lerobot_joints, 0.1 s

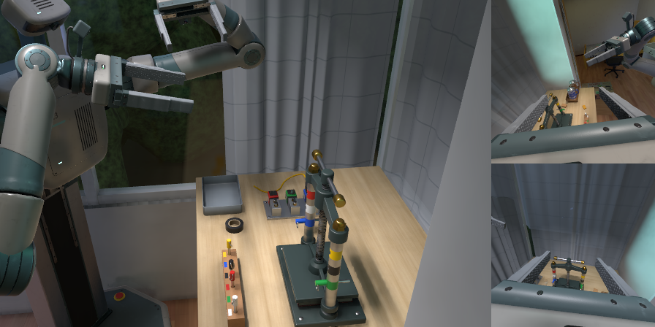R joints 82 31 -28 132 -114 88 47, 558 -62 1423, 70 66 -27, 67 -74 -8, 113. L joints 93 48 -15 138 -82 97 45, 428 183 1447, 69 -61 -40, -69 -72 -9, 128. Torso joints 751. Camera 1070 -727 1756, -42 75 -52, 88 48 -1
{"right_j1.pos": 82.2, "right_j2.pos": 31.5, "right_j3.pos": -28.5, "right_j4.pos": 132.2, "right_j5.pos": -113.9, "right_j6.pos": 87.8, "right_j7.pos": 47.1, "right_grip.pos": 88, "left_j1.pos": 93.4, "left_j2.pos": 47.6, "left_j3.pos": -15.3, "left_j4.pos": 137.7, "left_j5.pos": -82.3, "left_j6.pos": 97.2, "left_j7.pos": 44.9, "left_grip.pos": 100, "t1.pos": 751.4}

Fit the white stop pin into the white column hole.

{"right_j1.pos": 77.6, "right_j2.pos": 30.9, "right_j3.pos": -27.8, "right_j4.pos": 132.2, "right_j5.pos": -113.5, "right_j6.pos": 88.3, "right_j7.pos": 55.3, "right_grip.pos": 78, "left_j1.pos": 93.4, "left_j2.pos": 47.6, "left_j3.pos": -15.3, "left_j4.pos": 137.6, "left_j5.pos": -82.3, "left_j6.pos": 97.2, "left_j7.pos": 44.9, "left_grip.pos": 100, "t1.pos": 751.3}
